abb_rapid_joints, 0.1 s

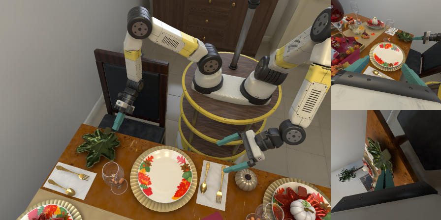R joints 65 42 -3 127 124 56 -77, 455 -551 72, 84 -17 -52, -46 30 -84, 3. L joints 0 22 -5 127 77 44 38, 554 0 248, 29 -74 -60, -94 -33 -5, 110. Camera 980 -118 1043, -58 -17 -79, -28 96 0
T_ROB_R: MoveAbsJ [64.8,42.2,-2.8,126.5,123.6,55.9,-76.7], vmax, fine, tool0;
T_ROB_R: g_MoveTo 3.0;
T_ROB_L: MoveAbsJ [0.2,21.5,-4.7,126.6,76.7,44.5,37.7], vmax, fine, tool0;
T_ROB_L: g_MoveTo 110.0;

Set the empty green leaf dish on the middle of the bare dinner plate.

T_ROB_R: MoveAbsJ [65.4,45.4,-3.2,125.2,123.7,57.7,-78.0], vmax, fine, tool0;
T_ROB_R: g_MoveTo 24.0;
